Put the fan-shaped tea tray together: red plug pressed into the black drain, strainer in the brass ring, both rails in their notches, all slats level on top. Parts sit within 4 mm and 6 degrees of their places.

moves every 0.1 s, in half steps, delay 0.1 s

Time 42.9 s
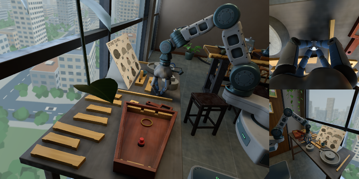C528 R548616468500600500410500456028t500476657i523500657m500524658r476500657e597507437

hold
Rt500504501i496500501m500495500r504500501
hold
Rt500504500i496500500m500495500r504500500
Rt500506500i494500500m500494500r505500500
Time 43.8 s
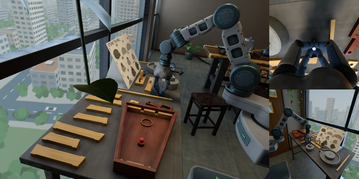C528 R548616468500600500410500456010t500486659i515500659m500515659r485500658e597507437

Rt500503498i495500497m500495497r504500497
Rt500507495i490500493m500489493r510500494
Rt500511494i485500491m500483491r515500491
Ri484500491m500484491r515500491
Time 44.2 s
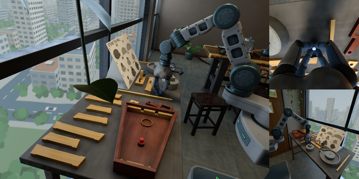C528 R548616468500600500410500456008t500487657i514500657m500514657r486500657e597507437

Ri485500492r515500492
hold
hold
R500486500
R500468500
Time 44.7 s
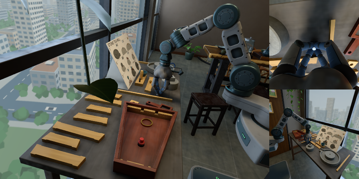C528 R548616468500600500410500456008t500487657i513500657m500514657r486500657e597507437

R499440496
R497422486
R486426461
R478444432
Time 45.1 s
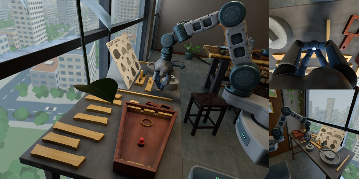C528 R548603466500600500410500456008t500487657i513500657m500514657r486500657e602503431

R468470407
R464490395
R463500391
R464500389
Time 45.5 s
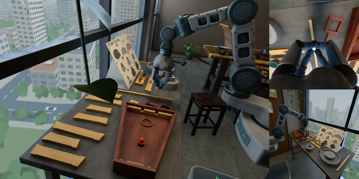C528 R541597446500600500410500456008t500487657i513500657m500514657r486500657e601501420

R464500389
R462500388
R462500388
R464500389
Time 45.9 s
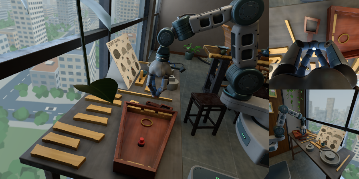C528 R533597422500600500410500456008t500487657i513500657m500514657r486500657e597501410

R465500392
R465502396
R471508415
R479516439
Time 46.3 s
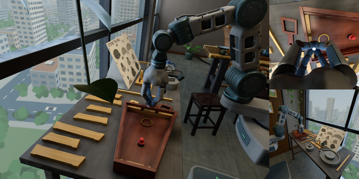C528 R526598399500600500410500456008t500487657i513500657m500514657r486500657e591502399

R490520469
R496518488
R499512497
hold
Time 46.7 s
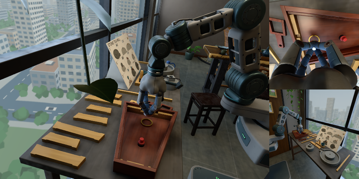C528 R524602393500600500410500456008t500487657i513500657m500514657r486500657e588503397

R502502501
hold
hold
hold
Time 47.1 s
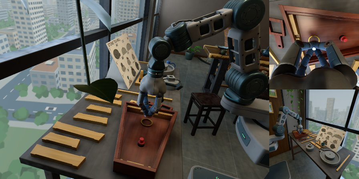C528 R524602393500600500410500456008t500487657i513500657m500514657r486500657e588503397

hold
R499512502
R499524502
R499534502
R500534500
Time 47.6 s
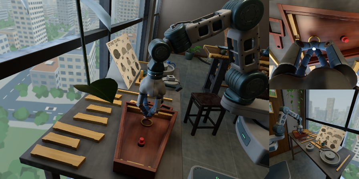C528 R524606393500600500410500456008t500487657i513500657m500514657r486500657e586504397

R500530500
R500526500
R500520500
R500514500
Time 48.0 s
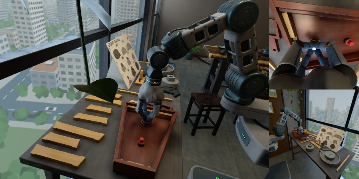C528 R524612393500600500410500456008t500487657i513500657m500514657r486500657e583506397

R500508500
R500506500
hold
hold
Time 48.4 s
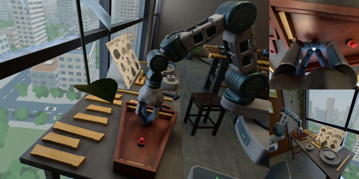C528 R524614393500600500410500456008t500487657i513500657m500514657r486500657e582506397

Rt500507497i489500494m500488494r511500495
Rt500502499i496500498m500496498r504500498
Rt500499500i501500500m500501500r499500500
Rt500497500i503500500m500503500r497500500
Rt500495500i505500500m500505500r495500500
Rt500491500i509500500m500509500r491500500
Rr493500500
Rt500496500i505500500m500505500
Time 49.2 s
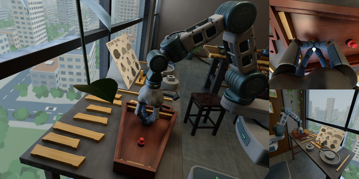C528 R524614393500600500410500456023t500479657i520500658m500521658r479500657e582506397

Rm500501500
hold
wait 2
R500484500
R501464503t500498500i501500500m500502500r499500500
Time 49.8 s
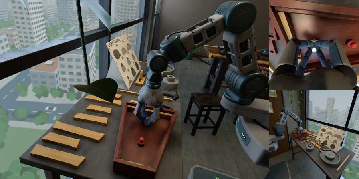C528 R524613393500600500410500456027t500477657i523500658m500523658r476500657e583506397

R501442509500506500500
R501432522500514500500t500499500
R502448554500536500500
R501472590500558500500
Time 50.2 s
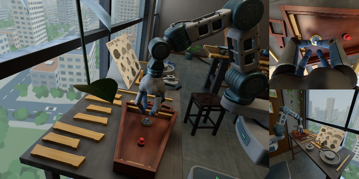C528 R524600401500600500404500473031t500475657i524500658m500525658r476500657e589503400

R501490620501576498500
R502498635501586498500
R504500640500592500500
R504502642500592500500
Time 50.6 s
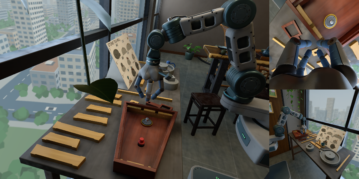C528 R525599426500600500404500528031t500475657i524500658m500525658r475500657e588504410

R503502637500590500500
R504508629502584501500
R504522601502566501500
R503536569502544501500
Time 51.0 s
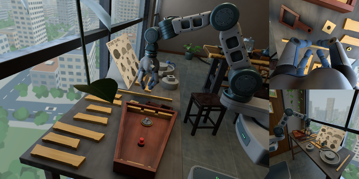C528 R525603454501600499439501580031t500476657i524500658m500525658r475500657e585509423

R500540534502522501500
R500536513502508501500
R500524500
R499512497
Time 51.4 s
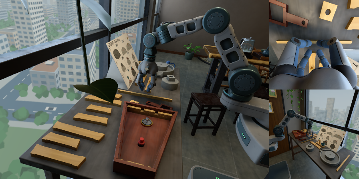C528 R525609457500600500445500583031t500476657i524500658m500525658r475500657e582512426

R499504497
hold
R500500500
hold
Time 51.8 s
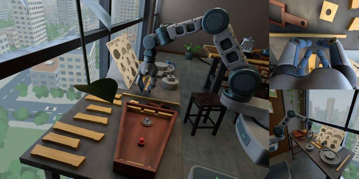C528 R525609457500600500445500583031t500476657i524500658m500525658r475500657e582512426

hold
R505500493
R512500485
R520500475500502500500
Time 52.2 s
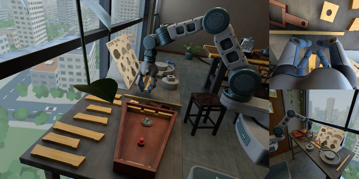C528 R527609455500600500445500583031t500476657i524500658m500525658r475500657e583511425

R524500470
R516498478
R508498490
hold
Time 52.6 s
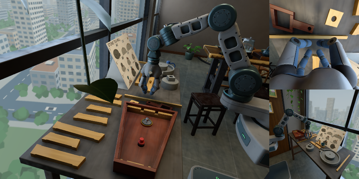C528 R530609451500600500445500584031t500476657i524500658m500525658r475500657e585508422

hold
R500500500
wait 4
R492500493
R484500486
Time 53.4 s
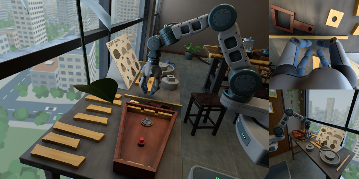C528 R529609451500600500445500584031t500476657i524500658m500525658r475500657e585508422

R474500478500502500500
R470500476
R476500483
hold
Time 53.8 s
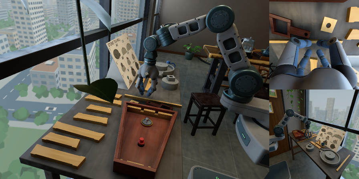C528 R524609446500600500446500584031t500476657i524500658m500525658r475500657e582510420

R498500499
hold
hold
hold
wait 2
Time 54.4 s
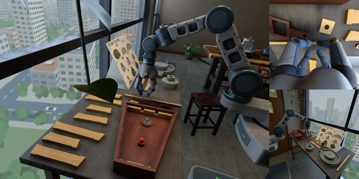C528 R523609446500600500446500584031t500476657i524500658m500525658r475500657e581510420

hold
R502510505
R503520510
R502526507
R501524503
R500522500
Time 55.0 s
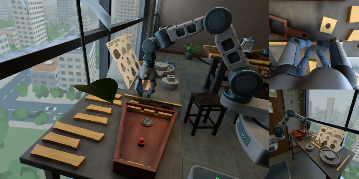C528 R524614447500600500446500584031t500476657i524500658m500525658r475500657e580512421

R500516500
R500510500
R500504500
hold
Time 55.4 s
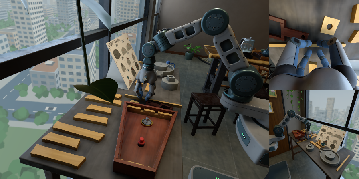C528 R524617447500600500446500584031t500476657i524500658m500525658r475500657e579513422

Rm500499500
R501502503
hold
R499506502
R500508500
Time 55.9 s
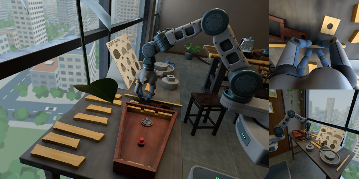C528 R524617448500600500446500584030t500476657i524500658m500524658r475500657e579513422

R500508500
R500506500
hold
hold
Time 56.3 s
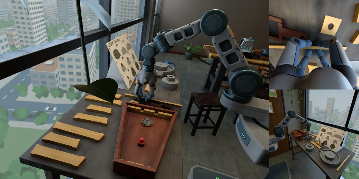C528 R524619448500600500446500584030t500476657i524500658m500524658r475500657e578513422

hold
Rt500505500i495500500m500495500r505500500
hold
Rt500505500i495500500m500494500r505500500
Rt500501500i495500500m500499500r505500500
Ri499500499m500498499r501500499
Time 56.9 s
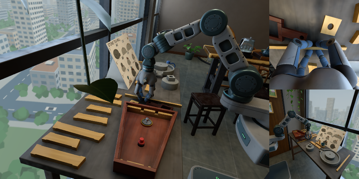C528 R524619448500600500446500584022t500480658i520500658m500521658r480500658e578513422

Rt500505498i494500497m500492497r506500497
Rt500509496i488500494m500486494r511500494
Rt500511494i484500492m500483491r515500492
Rt500510495m500485492
